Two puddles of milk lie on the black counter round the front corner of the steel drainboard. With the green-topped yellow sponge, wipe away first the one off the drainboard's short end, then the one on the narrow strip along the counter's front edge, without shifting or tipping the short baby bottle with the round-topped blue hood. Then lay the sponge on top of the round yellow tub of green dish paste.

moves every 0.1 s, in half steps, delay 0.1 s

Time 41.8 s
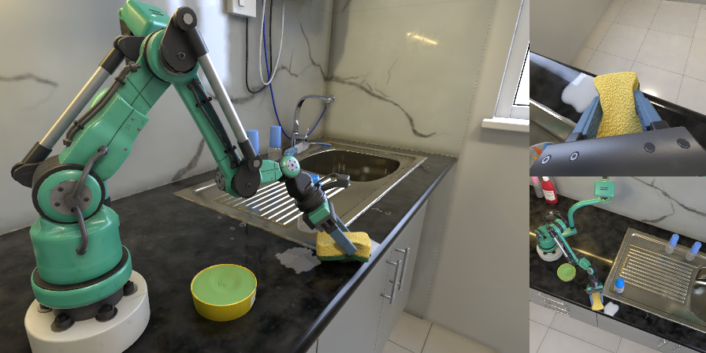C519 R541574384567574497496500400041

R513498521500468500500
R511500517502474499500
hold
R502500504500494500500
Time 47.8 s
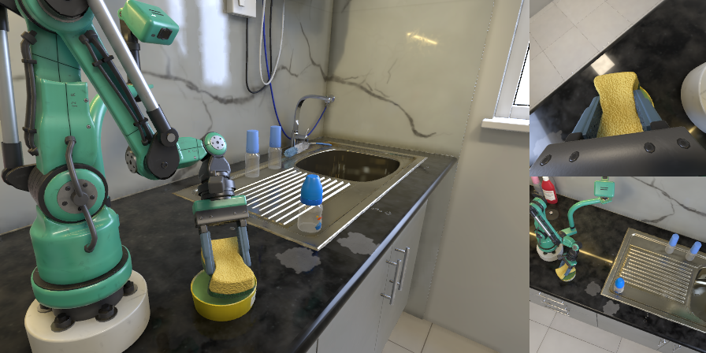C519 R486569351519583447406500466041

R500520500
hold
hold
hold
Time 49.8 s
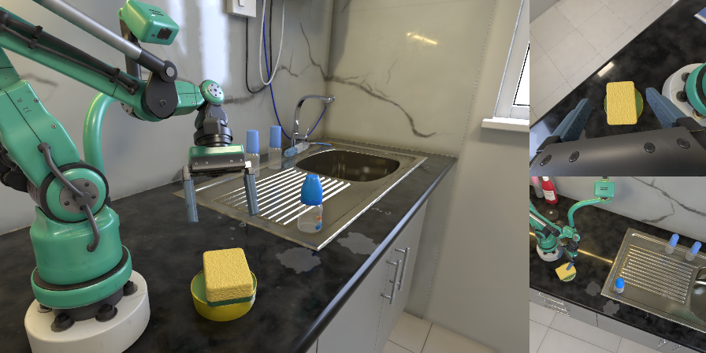C519 R485546354518583447406500467076

hold
hold
hold
hold
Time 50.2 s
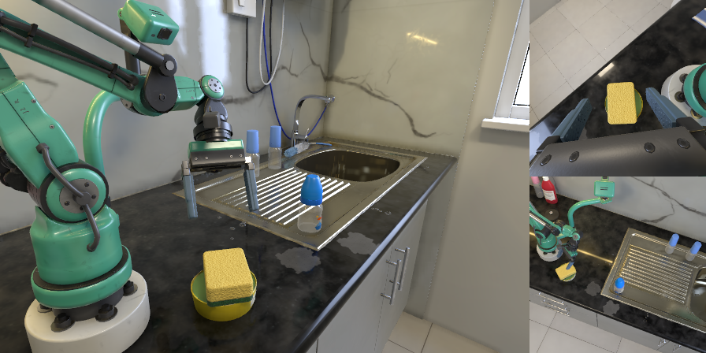C519 R485546354518583447406500467076

hold
hold
hold
hold
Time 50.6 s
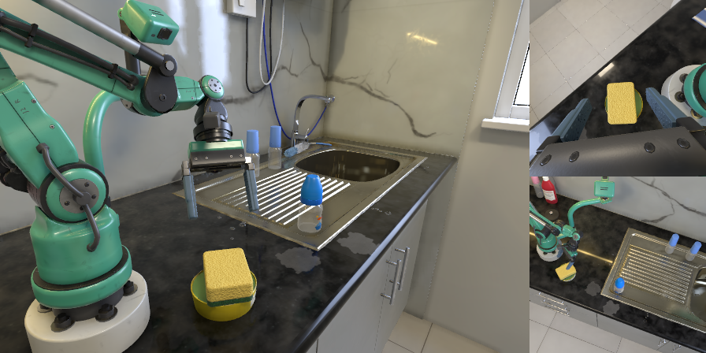C519 R485546354518583447406500467076

hold
hold
hold
hold
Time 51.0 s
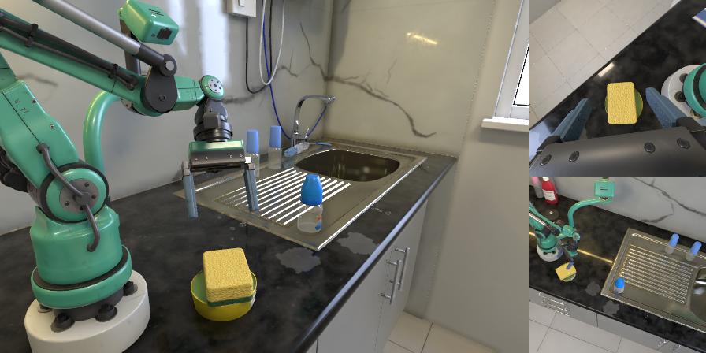C519 R485546354518583447406500467076

hold
hold
hold
hold
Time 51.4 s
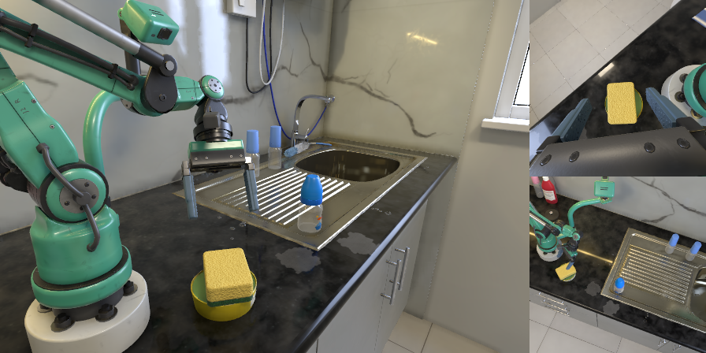C519 R485546354518583447406500467076

done
